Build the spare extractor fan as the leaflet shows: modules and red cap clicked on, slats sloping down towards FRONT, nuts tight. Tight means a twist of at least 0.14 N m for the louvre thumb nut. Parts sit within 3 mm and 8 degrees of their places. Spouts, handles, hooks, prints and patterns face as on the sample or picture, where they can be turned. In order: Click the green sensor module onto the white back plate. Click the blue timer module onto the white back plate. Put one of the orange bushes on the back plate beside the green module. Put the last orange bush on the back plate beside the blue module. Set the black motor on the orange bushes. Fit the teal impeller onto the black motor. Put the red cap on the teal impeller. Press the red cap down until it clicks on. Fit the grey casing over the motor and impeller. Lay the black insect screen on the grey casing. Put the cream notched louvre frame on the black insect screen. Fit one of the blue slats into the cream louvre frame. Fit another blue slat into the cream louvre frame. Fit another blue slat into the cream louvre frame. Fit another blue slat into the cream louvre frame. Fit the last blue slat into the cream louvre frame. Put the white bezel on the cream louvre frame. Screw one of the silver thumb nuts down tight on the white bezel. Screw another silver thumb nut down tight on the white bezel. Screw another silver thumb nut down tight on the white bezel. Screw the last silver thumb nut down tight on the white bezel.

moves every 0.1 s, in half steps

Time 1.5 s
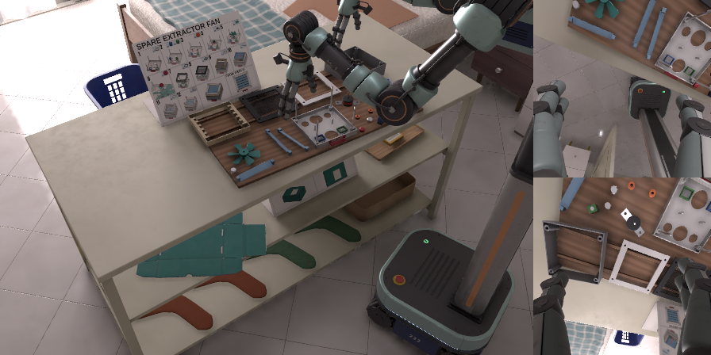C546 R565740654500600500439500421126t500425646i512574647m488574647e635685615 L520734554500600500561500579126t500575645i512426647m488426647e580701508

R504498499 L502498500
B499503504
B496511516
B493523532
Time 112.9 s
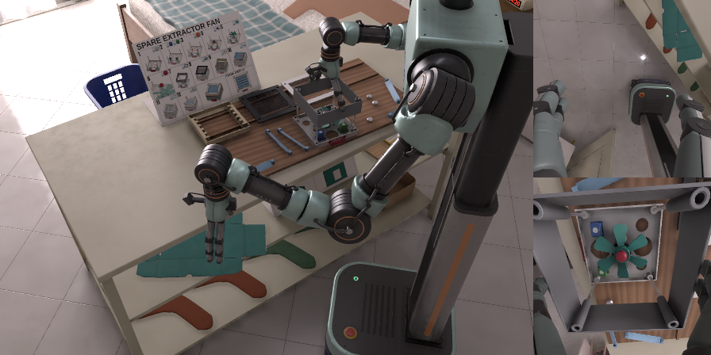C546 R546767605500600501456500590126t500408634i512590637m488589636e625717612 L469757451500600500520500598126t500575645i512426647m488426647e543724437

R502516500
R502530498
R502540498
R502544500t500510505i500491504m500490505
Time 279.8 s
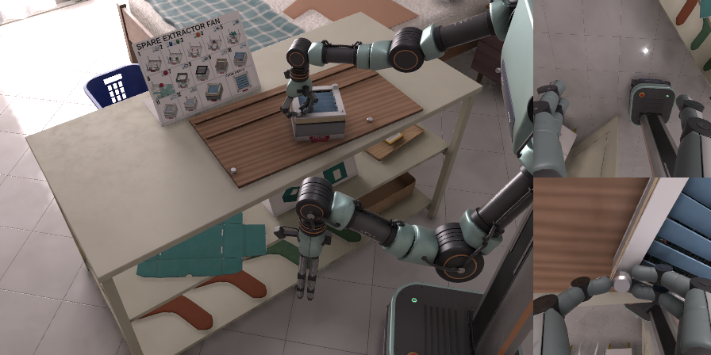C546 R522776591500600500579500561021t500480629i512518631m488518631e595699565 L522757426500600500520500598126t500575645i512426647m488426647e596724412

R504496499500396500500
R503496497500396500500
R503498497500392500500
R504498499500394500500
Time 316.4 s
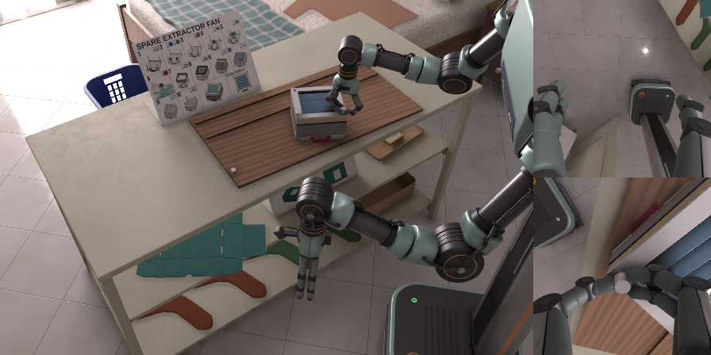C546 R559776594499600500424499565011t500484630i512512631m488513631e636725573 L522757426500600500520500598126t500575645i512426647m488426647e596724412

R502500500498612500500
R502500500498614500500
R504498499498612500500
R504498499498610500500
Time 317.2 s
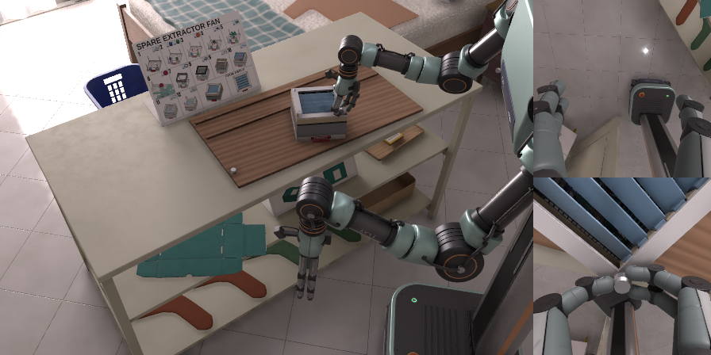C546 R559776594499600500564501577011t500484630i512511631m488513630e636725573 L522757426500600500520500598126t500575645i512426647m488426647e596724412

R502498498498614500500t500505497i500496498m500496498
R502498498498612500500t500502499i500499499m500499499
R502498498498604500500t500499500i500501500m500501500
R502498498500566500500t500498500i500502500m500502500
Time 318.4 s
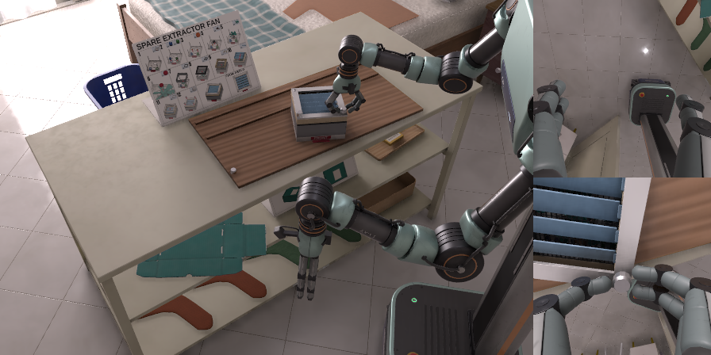C546 R559775594499600500596501527021t500480630i512518631m488518630e637725573 L522757426500600500520500598126t500575645i512426647m488426647e596724412

R504498499500396500500
R502498500500394502500
R502498500500394502500
R502498500502394500500
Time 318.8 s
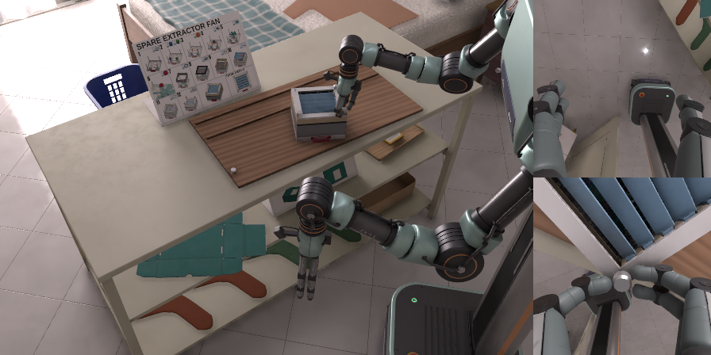C546 R559775594499600500549501587021t500480630i512518631m488518630e637725573 L522757426500600500520500598126t500575645i512426647m488426647e596724412

R502498500502394500500
R502498498500392500500
R502498500500394500500
R502498500500394502500
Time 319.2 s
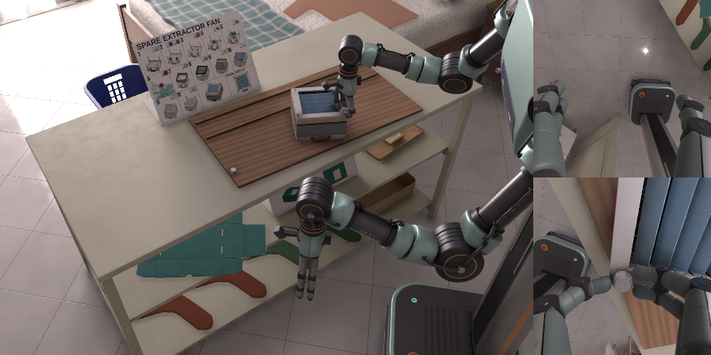C546 R559775594499600500464500593021t500480630i512518631m488518630e637725573 L522757426500600500520500598126t500575645i512426647m488426647e596724412

R502498500500394502500
R502498500502394500500
R502498500502396500500
R502498500500394500500
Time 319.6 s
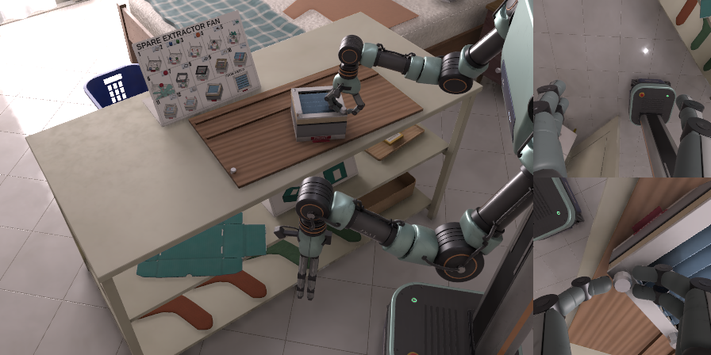C546 R559775594499600500408499540021t500480630i512518631m488518630e637725573 L522757426500600500520500598126t500575645i512426647m488426647e596724412

R502498500500394500500
R502498500502396502500
R502498500500394502500
R502498500500394500500
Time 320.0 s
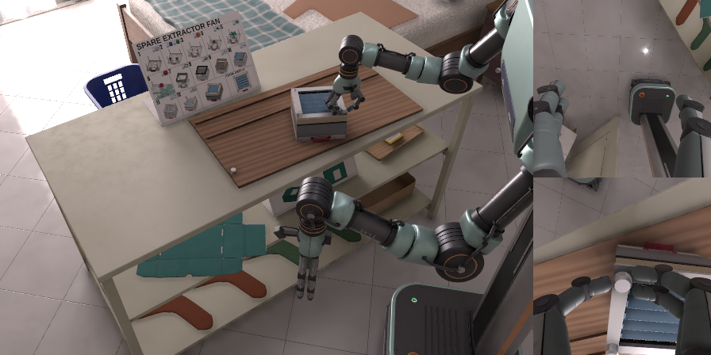C546 R559775594499600500407499464021t500480630i512518631m488518630e637725573 L522757426500600500520500598126t500575645i512426647m488426647e596724412

R502498500502392500500
R502498498502394500500
R502498498500394500500
R502498500500394500500
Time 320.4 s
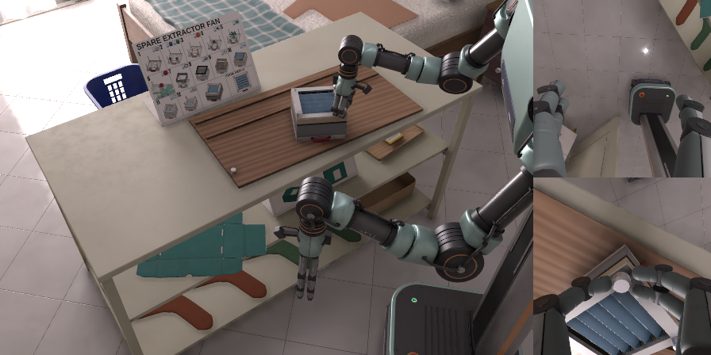C546 R559775593499600500459499409021t500480630i512518631m488518630e637725573 L522757426500600500520500598126t500575645i512426647m488426647e596724412

R502498502502394502500
R502498500502394502500
R502498500500394500500
R502498500500392500500
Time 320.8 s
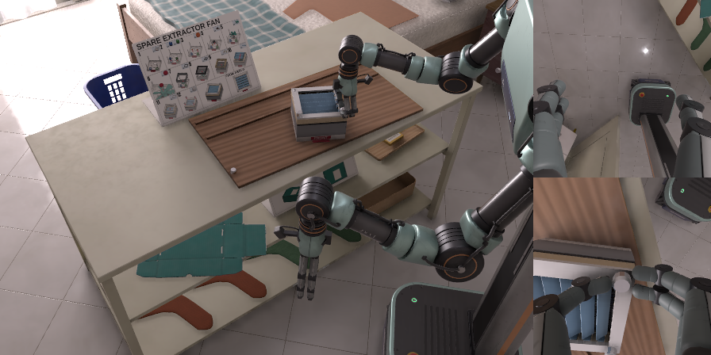C546 R559775594499600500526500404021t500480630i512518631m488518630e637725573 L522757426500600500520500598126t500575645i512426647m488426647e596724412

R502498500502394500500t500505500i500496500m500496500
R502498500502394500500t500506500i500495500m500495500
R502498498500402500500i500495500m500495500
R503498497500436500500t500500499i500500499m500500499
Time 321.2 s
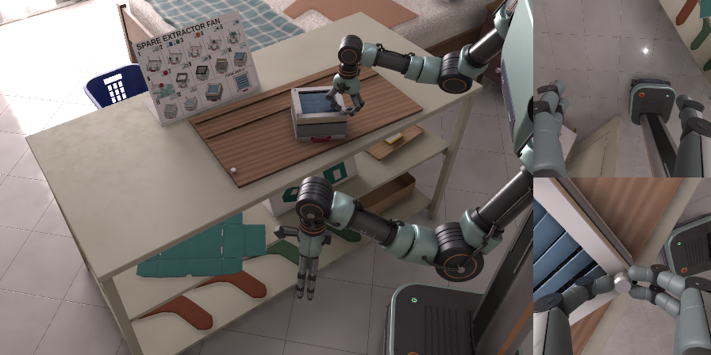C546 R559776594500600500586500449014t500484631i512515631m488515631e636725573 L522757426500600500520500598126t500575645i512426647m488426647e596724412

R503498497500476502500t500501497i500500499m500500499
Rt500504496i500498498m500498498
Rt500506496m500497498
R503496497500508500500t500507497i500496499m500496499
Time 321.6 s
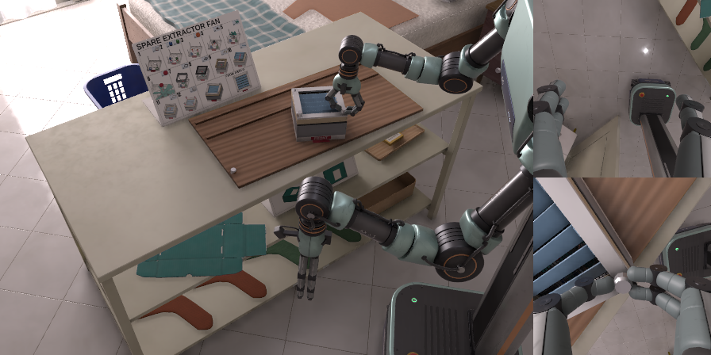C546 R559776594499600500591501458013t500484629i512513629m488515629e637725573 L522757426500600500520500598126t500575645i512426647m488426647e596724412

R503496497500544500500
R502496500500584500500i500497499m500495498
R502496500500602500500i500496499m500494498
R502498498500604500500
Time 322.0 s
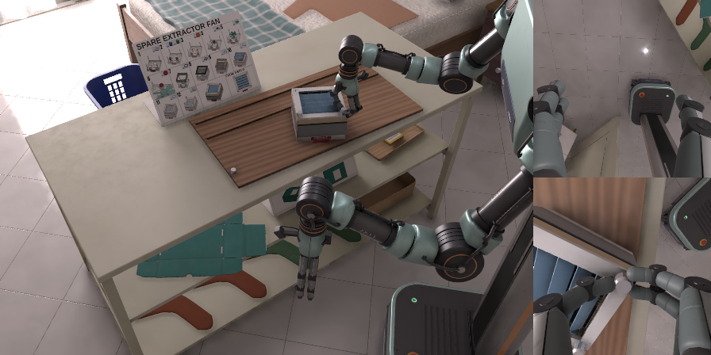C546 R560776594499600500559500419012t500485629i512513630m488515630e637725573 L522757426500600500520500598126t500575645i512426647m488426647e596724412

R502498498498606500500
R500496500498606500500
R500498500500606500500
R500498500500606500500
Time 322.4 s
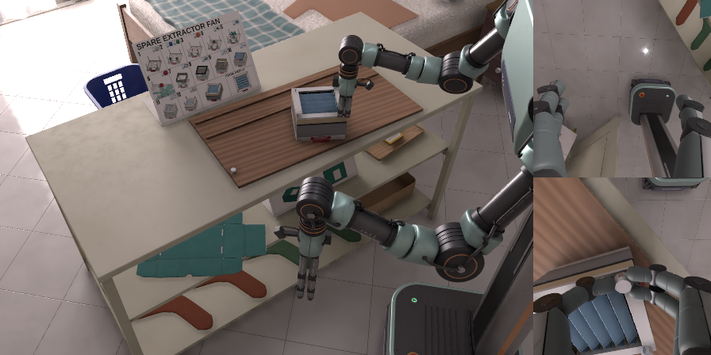C546 R560776593499600500474499403012t500485629i512513630m488514630e637725573 L522757426500600500520500598126t500575645i512426647m488426647e596724412

R500498500500606500500
R500498502500604500500
R500496502500606500500
R502496502500608500500
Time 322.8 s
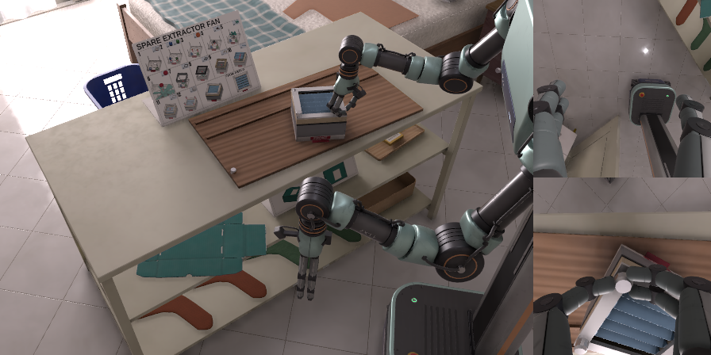C546 R559776593499600500419499441012t500485629i512513630m488514630e637725573 L522757426500600500520500598126t500575645i512426647m488426647e596724412

R502498502500606500500
R502498500500606500500
R502496500500606498500
R502496500498606498500
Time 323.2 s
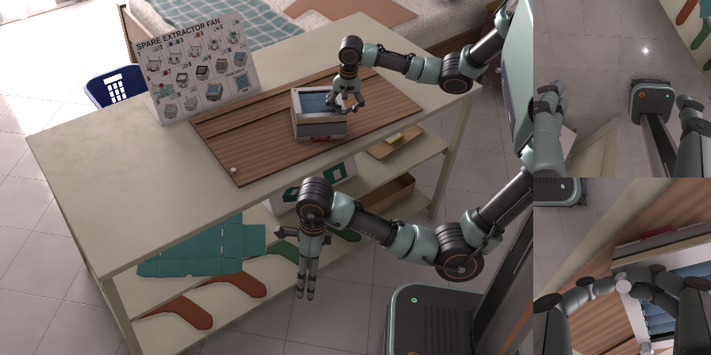C546 R559776594499600500403499525012t500485629i512513630m488514631e637725573 L522757426500600500520500598126t500575645i512426647m488426647e596724412

R502498500498608500500
R502498500500606500500
R504496499500606500500
R504496499498604500500
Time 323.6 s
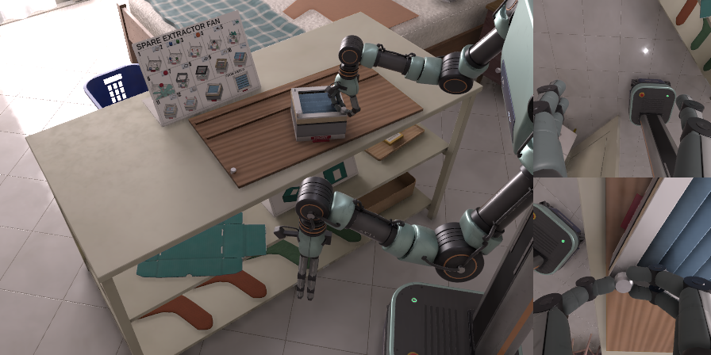C546 R559776594499600500441499580012t500485629i512513630m488514631e637725573 L522757426500600500520500598126t500575645i512426647m488426647e596724412

R502498500498608500500
R502498500498608498500
R504496499498608498500
R504496499498604500500
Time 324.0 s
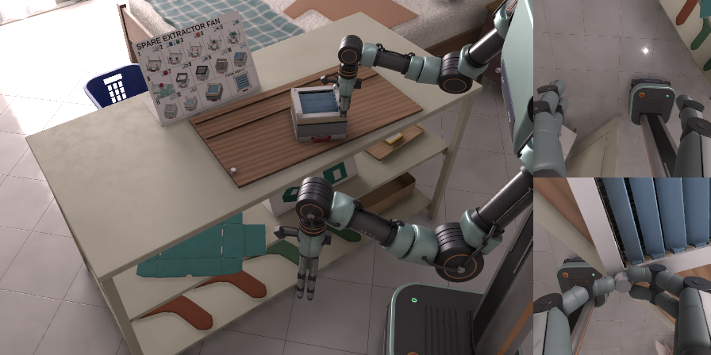C546 R559776594499600500525500597012t500485629i512513630m488514631e637725573 L522757426500600500520500598126t500575645i512426647m488426647e596724412

R504498499500604500500
R503498497500608500500
R503496497498606500500
R502496498498606500500t500504498i500497498m500496498
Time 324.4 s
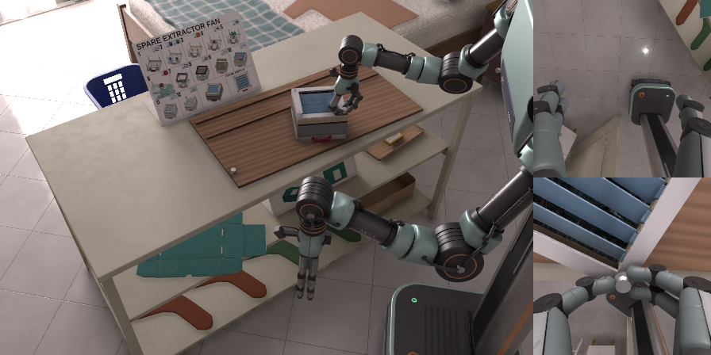C546 R559776594499600500586501551012t500484629i512513630m488514631e637725573 L522757426500600500520500598126t500575645i512426647m488426647e596724412

R502496500500608500500t500502499i500499499m500498499
R502496498500600500500t500499500i500501500m500501500
R502496498500562500500t500498500i500502500m500502500
R502496498500522500500t500496500i500504500m500504500
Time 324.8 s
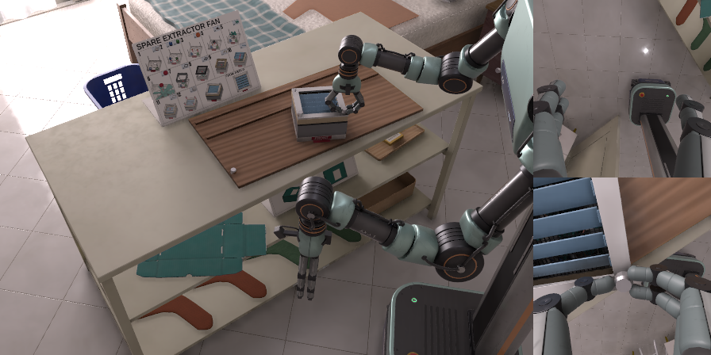C546 R559775594500600500600500496015t500483630i512514630m488516631e637725573 L522757426500600500520500598126t500575645i512426647m488426647e596724412

hold
hold
R504498499500456502500i500502500
R506498499500412502500
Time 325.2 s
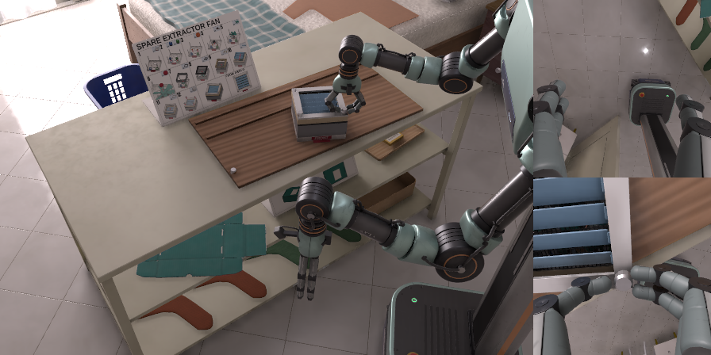C546 R559775593499600500600501507021t500480630i512517630m488518631e637725573 L522757426500600500520500598126t500575645i512426647m488426647e596724412

R506498499500394500500
R504498499500394500500
R502498500502392500500i500501500
R502498500502394502500
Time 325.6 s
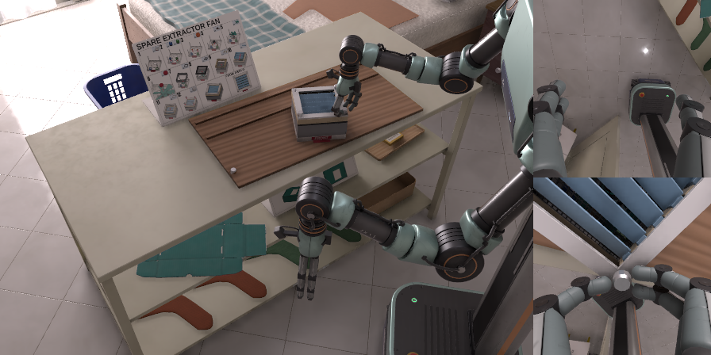C546 R560775593499600500558500581022t500480630i512518630m488518631e637725573 L522757426500600500520500598126t500575645i512426647m488426647e596724412

R502498500500394502500
R502498500500392500500t500501500
R502498500502396500500
R502498500502392500500
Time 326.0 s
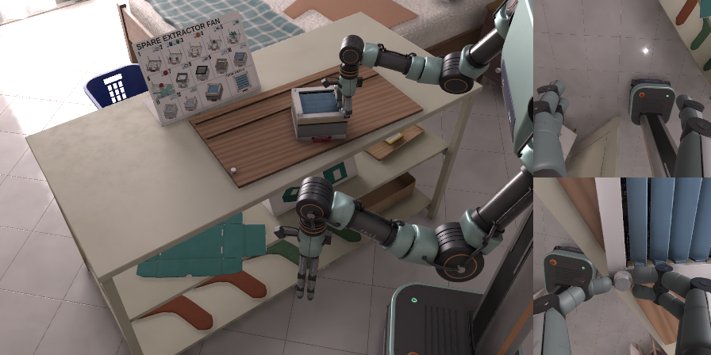C546 R560775593499600500483500599021t500480630i512519630m488518631e637725573 L522757426500600500520500598126t500575645i512426647m488426647e596724412

R502498500500392500500
R502498500500396500500
R502498500500394502500
R502498500500396502500
